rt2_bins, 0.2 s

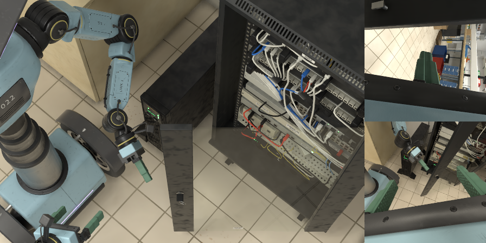R 442 -86 1010, -17 84 -51, 83 41 39, 110. L 430 160 726, 88 -28 -38, 23 -44 87, 0. Camera 948 -221 2543, -28 30 -91, 76 65 -2

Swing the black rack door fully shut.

0 128 128 128 128 128 128 0 137 117 126 130 129 157 255
